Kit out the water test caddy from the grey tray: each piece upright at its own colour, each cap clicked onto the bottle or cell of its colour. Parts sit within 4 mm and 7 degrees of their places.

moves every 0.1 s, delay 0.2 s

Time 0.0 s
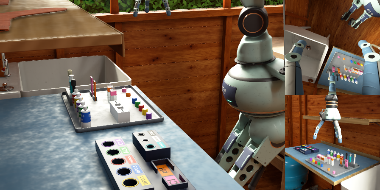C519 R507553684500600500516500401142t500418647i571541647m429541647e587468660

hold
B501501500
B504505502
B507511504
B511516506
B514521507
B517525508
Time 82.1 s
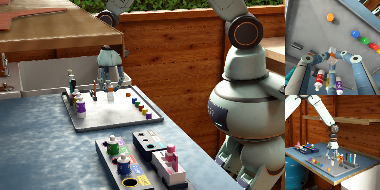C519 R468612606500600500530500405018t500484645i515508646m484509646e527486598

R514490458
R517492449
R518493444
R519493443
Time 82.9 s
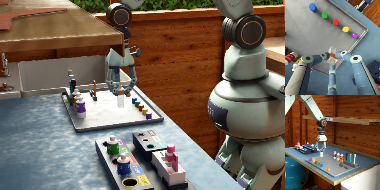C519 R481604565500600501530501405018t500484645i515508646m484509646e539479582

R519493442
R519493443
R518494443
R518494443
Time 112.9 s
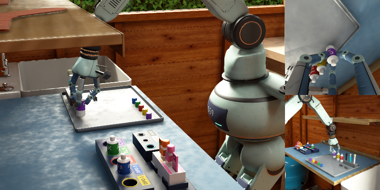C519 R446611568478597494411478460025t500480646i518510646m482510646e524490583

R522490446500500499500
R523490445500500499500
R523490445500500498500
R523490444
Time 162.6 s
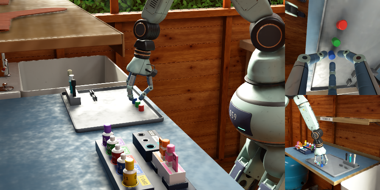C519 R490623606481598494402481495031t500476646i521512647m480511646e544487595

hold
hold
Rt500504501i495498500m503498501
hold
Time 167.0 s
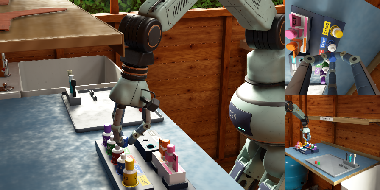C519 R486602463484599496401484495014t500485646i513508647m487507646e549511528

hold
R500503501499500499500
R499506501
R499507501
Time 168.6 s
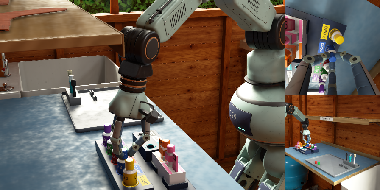C519 R485607463485599495401485495016t500484647i514509647m486508647e548514527

R500491500t500492499i507504499m493504499
R500485502t500494500i505503500m495503500
R501484512
R501488526
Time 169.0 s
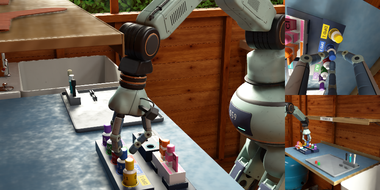C519 R485603463485599495401485495030t500477646i520512646m480511646e548512528

R501495540500500501500
R502501551
R504504558
R504506559500500500500
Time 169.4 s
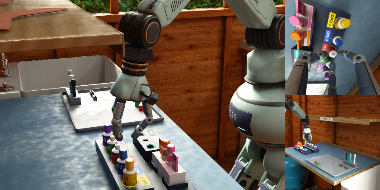C519 R486601479484599495401484495032t500476647i521512647m479512647e550500538

R503506559
R503506560
R503506560
R503506559501500501500
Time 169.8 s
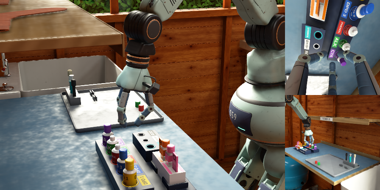C519 R488603506484599494402484495032t500476647i521512647m479512647e553489552

R503506560
R504506559
R503506559500500500500
R503506560
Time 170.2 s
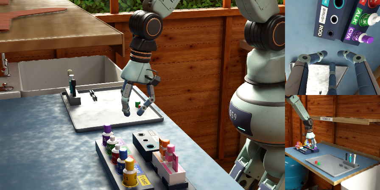C519 R490606531483598494402482495032t500476647i521512647m479512647e555483564

R503506559
R503506559501500501500
R503506558
R503506559
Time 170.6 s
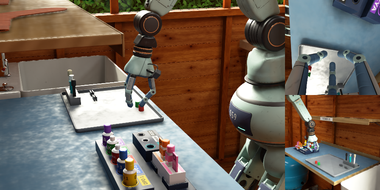C519 R491608557482598494402482495032t500476647i521512647m479512647e556480574

R503506558
R503506555500500501500
R503507548
R503508540
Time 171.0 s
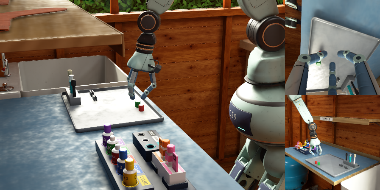C519 R493611582481598493402481495032t500476647i521512647m479512647e555479584

R502511528
R501512518
R500508509
R500503503
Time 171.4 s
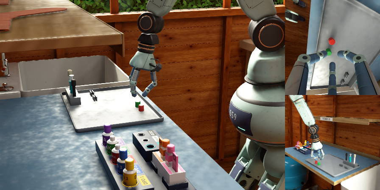C519 R494615596481598493402480495032t500476647i521512647m479512647e552481590

hold
hold
R500504499
R499509499
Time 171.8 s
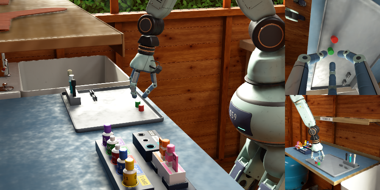C519 R494616597481598494402480495032t500476647i521512647m479512647e551481590

R499513499
R500514500
R500513500
R500510500
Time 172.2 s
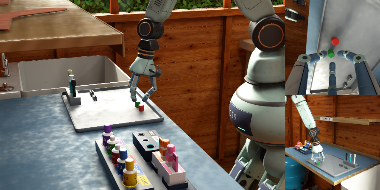C519 R494621596481598494402480495032t500476647i521512647m479512647e548484590

R500505500
hold
hold
hold
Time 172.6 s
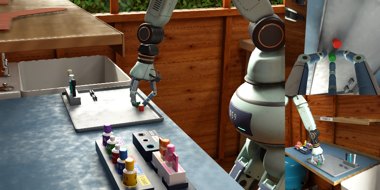C519 R494624596481598494402480495032t500476647i521512647m479512647e546486591

Rt500505500i495497500m504498500
hold
Rt500505500i495497500m504498500
Rt500505500i495497500m504498500
Rt500505500i495497500m504498500
Rt500505500i495497500m504498500
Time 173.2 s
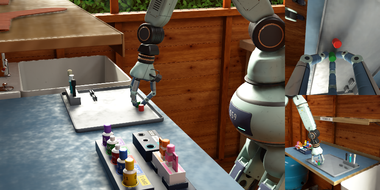C519 R494624596481598494402480495022t500481647i516509647m483510647e546486591

Rt500500499i499499499m505497500
Rt500504498i494496497m505497498
Rt500509496i488493493m510494494
Rt500511495i486492492m511494493
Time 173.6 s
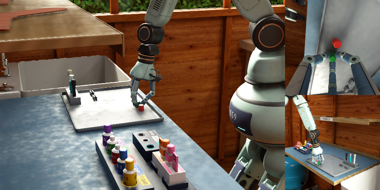C519 R494624596481598494402480495017t500483647i514508648m486508648e546486591

hold
hold
R500490498i488492493
R499479494
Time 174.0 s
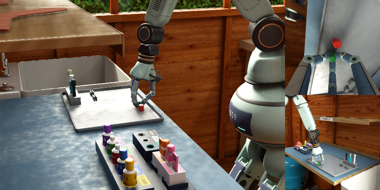C519 R494624596481598494402480495014t500485646i513508647m487508646e546486591

R498472480
R495472466
R493477454501500499500
R492483446
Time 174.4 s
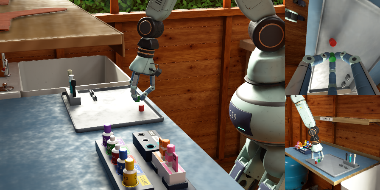C519 R493615591481598494402480495014t500485646i513508647m487508646e553480586

R491487442
R491490441i487492493m511494494
R492491441t500511495i486491492m513493493
R492491441499501499500t500513494i484490490m515492491
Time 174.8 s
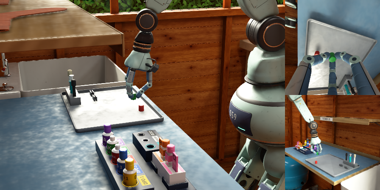C519 R489607567481598495402481494014t500485646i513508647m487508646e556479576

R491491442i483489490m515491491
R491491442499500499500
R492491441
R492490442t500509496i488492494m511495495
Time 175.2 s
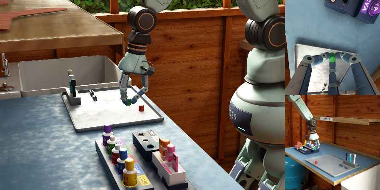C519 R485604542483598495402482495014t500485646i513507647m487507646e554482567

R492490442500500500500t500511495i487491492m512494493
R491491442t500510495i487492493m511494494
R492492444500500499500t500509496i488492493
R492494446t500511495i486491492m512493493
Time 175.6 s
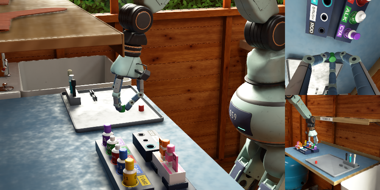C519 R482599516483599496402483495014t500485647i513507647m487508646e551488556

R493498452t500510495i488492493m510494494
R495503462i487492492m511494494
R496510474i488492493m510494494
R497515486
